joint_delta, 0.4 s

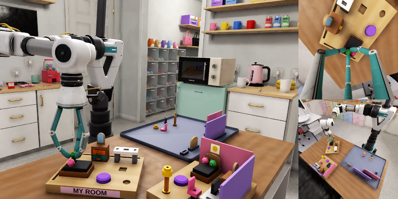R joints 102 74 -101 100 90 -85 79, 552 -510 79, 0 -1 -100, 59 -81 1, 15, tips 0 -14 199, 11 6 199, -13 7 199. Torso joints 269. Base. Camera 1124 -841 374, -64 74 -20, 75 66 3

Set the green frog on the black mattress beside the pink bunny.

R494499503500499502431485t500505498i492496497m507495498 B500500500
